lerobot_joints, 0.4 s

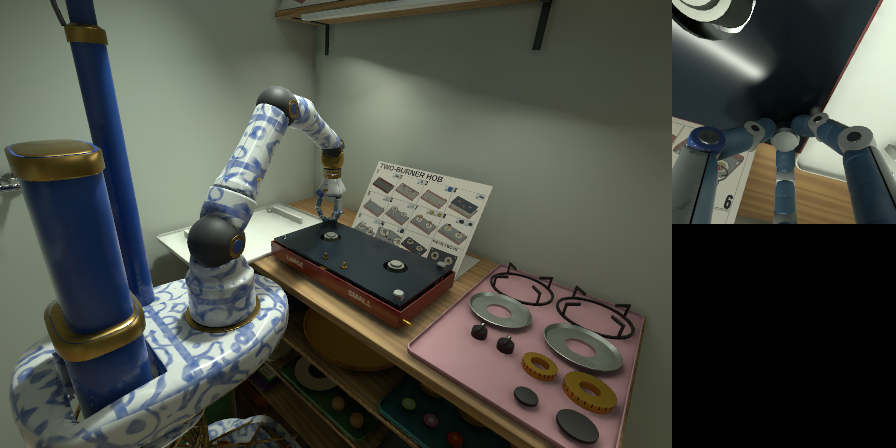R joints -20 36 -2 83 0 60 -62, 564 166 88, 1 -1 -100, 18 98 -1, 19, tips 0 -17 145, 16 7 146, -15 10 146. Torso joints 478. Base. Camera -230 -605 527, 67 63 -38, 70 -72 4
{"j1.pos": -19.9, "j2.pos": 36.4, "j3.pos": -1.9, "j4.pos": 83.2, "j5.pos": 0.4, "j6.pos": 60.0, "j7.pos": -61.7, "grip.pos": 13, "thumb_x.pos": 0.0, "thumb_y.pos": -16.8, "thumb_z.pos": 145.4, "index_x.pos": 16.4, "index_y.pos": 6.8, "index_z.pos": 146.4, "middle_x.pos": -14.8, "middle_y.pos": 10.2, "middle_z.pos": 146.1, "t1.pos": 477.7, "forward.pos": 0.0, "left.pos": 0.0, "turn_left.pos": 0.0}

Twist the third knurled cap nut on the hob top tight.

{"j1.pos": -27.6, "j2.pos": 36.8, "j3.pos": -13.6, "j4.pos": 83.0, "j5.pos": 8.6, "j6.pos": 60.5, "j7.pos": -20.1, "grip.pos": 3, "thumb_x.pos": 0.0, "thumb_y.pos": -6.9, "thumb_z.pos": 140.5, "index_x.pos": -2.5, "index_y.pos": 1.8, "index_z.pos": 137.3, "middle_x.pos": 0.2, "middle_y.pos": -0.3, "middle_z.pos": 137.2, "t1.pos": 477.5, "forward.pos": 0.0, "left.pos": 0.2, "turn_left.pos": 0.0}
